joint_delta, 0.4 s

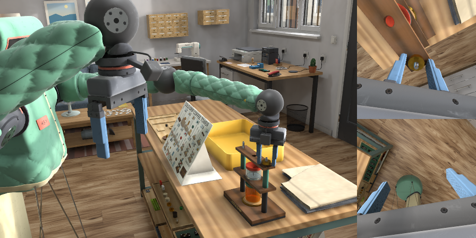R joints 147 81 -118 101 -76 116 -133, 587 -654 520, 0 0 -100, -43 -90 0, 110. L joints 94 -2 -96 48 -83 88 -65, 968 -181 229, -1 0 -100, 90 -43 -1, 39. Torso joints 649. Base. Camera 707 -1216 742, -3 95 -32, 100 2 -5

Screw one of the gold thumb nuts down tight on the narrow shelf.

R501499501499501501500500 L512500475503527486966500 T498 B500500500
